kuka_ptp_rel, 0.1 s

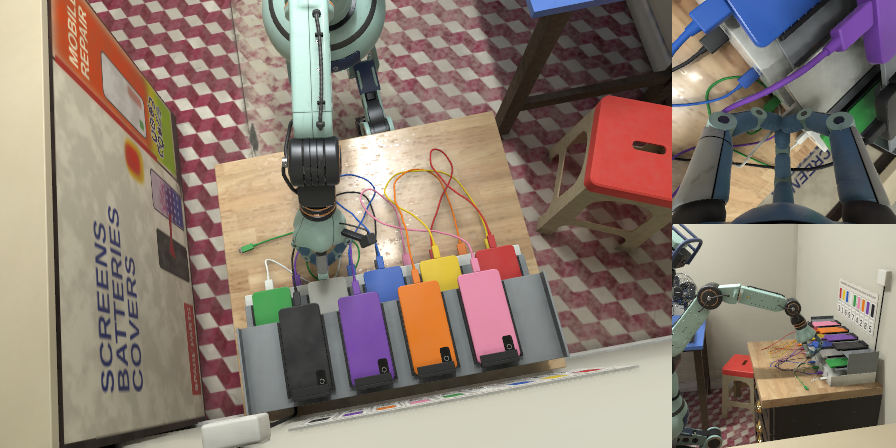R joints 8 18 73 -2 49 58, 652 -102 84, 43 -11 -90, 36 -89 29, 0, tips 0 -10 134, 5 2 131, -8 2 134. Torso joints 60. Base. Camera 867 -41 1054, -28 -2 -96, 17 98 -7

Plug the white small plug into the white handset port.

GRIP(0.4)
SET_thumb({thumb_x 0.0, thumb_y -5.5, thumb_z 2.0})
SET_index({index_x 6.0, index_y 3.5, index_z 2.5})
SET_middle({middle_x -7.0, middle_y 4.0, middle_z 3.0})
